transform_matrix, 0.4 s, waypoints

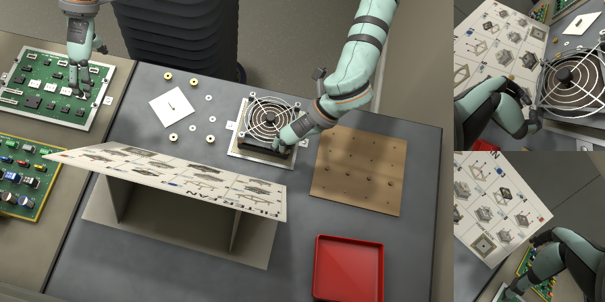R 462 15 245, 0 0 -100, 100 0 0, 81, tips 13 -10 103, 18 89 104, 3 90 105. L 445 405 78, 0 0 -100, -70 71 0, 5, tips 14 -25 90, 15 -49 92, 6 -36 58. Base. Camera 843 374 933, -38 -10 -92, -25 97 0
right matrix: 0.002 1.000 -0.001 0.462 1.000 -0.002 -0.001 0.015 -0.001 -0.001 -1.000 0.245; gripper: 0.081; thumb: 0.013 -0.010 0.103; index: 0.018 0.089 0.104; middle: 0.003 0.090 0.105
left matrix: -0.715 -0.699 0.004 0.445 -0.699 0.715 -0.001 0.405 -0.002 -0.003 -1.000 0.078; gripper: 0.005; thumb: 0.014 -0.025 0.090; index: 0.015 -0.049 0.092; middle: 0.006 -0.036 0.058
base: 0.000 0.000 0.000

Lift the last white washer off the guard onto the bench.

right matrix: 0.002 1.000 -0.002 0.462 1.000 -0.002 0.000 0.015 0.000 -0.002 -1.000 0.244
left matrix: -0.714 -0.700 0.002 0.445 -0.700 0.714 -0.002 0.405 0.000 -0.003 -1.000 0.088; gripper: 0.002; thumb: 0.014 -0.027 0.089; index: 0.015 -0.047 0.091
